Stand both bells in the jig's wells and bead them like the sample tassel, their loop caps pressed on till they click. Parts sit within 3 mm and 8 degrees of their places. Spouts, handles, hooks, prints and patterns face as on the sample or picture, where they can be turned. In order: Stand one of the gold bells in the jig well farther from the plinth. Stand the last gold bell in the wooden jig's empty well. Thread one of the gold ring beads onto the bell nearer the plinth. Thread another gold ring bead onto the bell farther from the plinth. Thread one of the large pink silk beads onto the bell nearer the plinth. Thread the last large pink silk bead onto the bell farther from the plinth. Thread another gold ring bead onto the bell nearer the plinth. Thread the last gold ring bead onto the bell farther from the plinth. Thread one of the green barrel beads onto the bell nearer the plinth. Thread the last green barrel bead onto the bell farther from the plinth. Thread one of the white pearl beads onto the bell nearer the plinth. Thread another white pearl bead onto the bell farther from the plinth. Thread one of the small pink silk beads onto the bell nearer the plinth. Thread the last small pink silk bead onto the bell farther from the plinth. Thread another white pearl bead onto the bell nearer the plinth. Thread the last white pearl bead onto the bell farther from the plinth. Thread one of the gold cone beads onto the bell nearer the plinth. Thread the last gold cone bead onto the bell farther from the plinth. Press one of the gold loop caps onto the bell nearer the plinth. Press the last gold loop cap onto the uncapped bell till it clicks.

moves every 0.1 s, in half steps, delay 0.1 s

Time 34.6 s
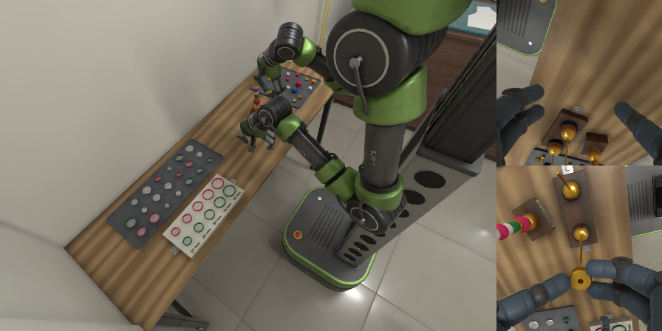C555 R507653435497600501572503431013t500484629i512514630m488514631e594644426 L495673394506596527403500524071t500545645i512457646m488457647e565640313

R506532503504500511500
R504536501
R502548500
R502564498
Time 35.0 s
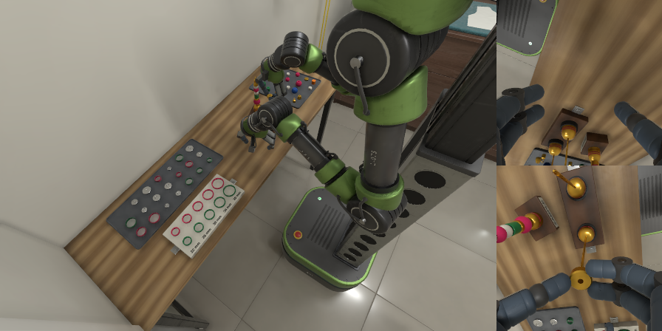C555 R508658435491599504572510431013t500484629i512514630m488514631e601645426 L495673394506596527403500524071t500545645i512457646m488457647e565640313

R502582498
R502594498
R502588500
R502572500i500499499m500499499
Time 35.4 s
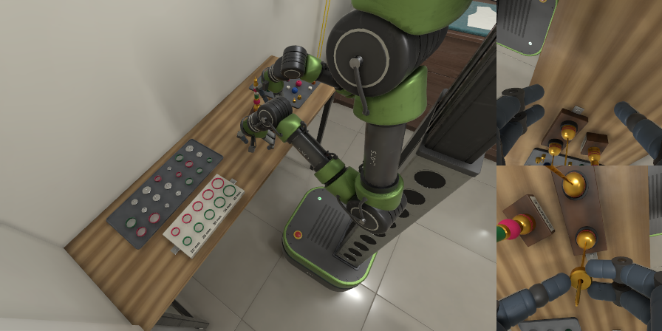C555 R508669435491599504572510431013t500484629i512514630m488514631e606645426 L495673394506596527403500524071t500545645i512457646m488457647e565640313

R502546500t500501500i500499500m500499500
R502526500t500499500i500501500m500501500
Rt500498500i500502500m500502500
Rt500496500i500504500m500504500
